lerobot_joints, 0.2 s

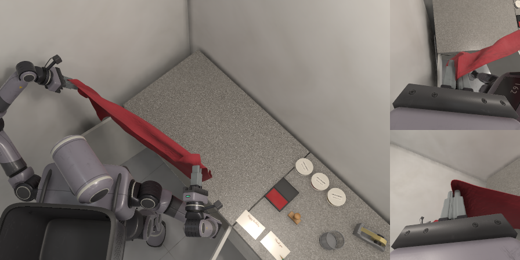R joints 149 124 -39 131 119 -94 -106, 122 -441 1358, 100 1 4, 4 -52 -85, 3. L joints 129 31 -85 77 -55 86 -3, 458 89 1352, 26 -52 -81, -87 -50 4, 7. Torso joints 416. Camera -214 -472 2509, 39 4 -92, 6 -100 -1
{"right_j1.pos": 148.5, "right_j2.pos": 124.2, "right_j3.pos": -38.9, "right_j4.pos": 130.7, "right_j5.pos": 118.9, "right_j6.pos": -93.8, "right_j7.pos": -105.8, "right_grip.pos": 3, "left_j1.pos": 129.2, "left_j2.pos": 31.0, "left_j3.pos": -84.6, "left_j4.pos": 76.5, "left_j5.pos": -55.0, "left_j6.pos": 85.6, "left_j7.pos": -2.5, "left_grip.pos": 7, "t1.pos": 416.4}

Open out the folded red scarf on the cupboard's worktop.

{"right_j1.pos": 149.4, "right_j2.pos": 125.6, "right_j3.pos": -38.0, "right_j4.pos": 130.9, "right_j5.pos": 120.0, "right_j6.pos": -95.0, "right_j7.pos": -106.6, "right_grip.pos": 0, "left_j1.pos": 129.6, "left_j2.pos": 31.5, "left_j3.pos": -84.4, "left_j4.pos": 76.7, "left_j5.pos": -54.9, "left_j6.pos": 86.1, "left_j7.pos": -2.2, "left_grip.pos": 0, "t1.pos": 416.5}
